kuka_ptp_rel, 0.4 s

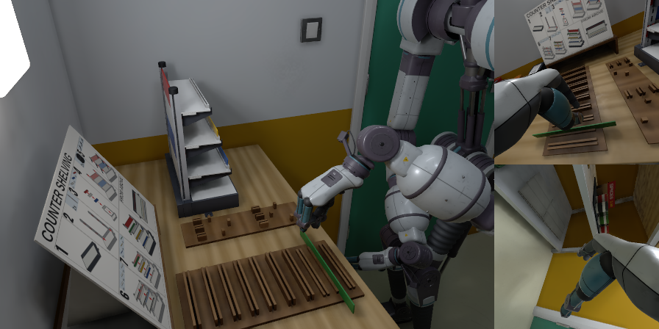R joints 15 3 -81 62 -34 -100 82, 235 -2 464, -10 -67 -73, 98 -18 3, 119, tips 21 -14 152, 30 130 154, 6 130 154. L joints 14 36 -6 127 16 -84 47, 581 316 960, 13 -11 -99, -93 -36 -8, 3, tips 21 -41 153, 24 -75 155, 9 -54 93. Torso joints 554. Base. Camera 838 1021 1534, -13 -87 -48, -99 16 -3

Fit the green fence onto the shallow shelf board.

L: PTP_REL {A1 -6.04, A2 3.48, A3 5.21, A4 -2.00, A5 5.34, A6 5.16, A7 -1.38}
L: GRIP(2.9)
